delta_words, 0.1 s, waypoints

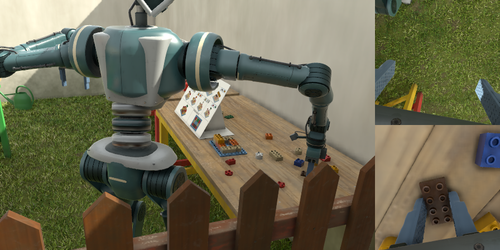R 497 639 1106, 0 100 1, 43 -1 90, 31. L -484 370 1367, 0 100 0, -93 0 35, 110. Base. Camera 653, 1 37 93, 100 -2 0

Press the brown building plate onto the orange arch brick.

R right 0 tipaway 0 close 31 L tipaway 0 B500500501
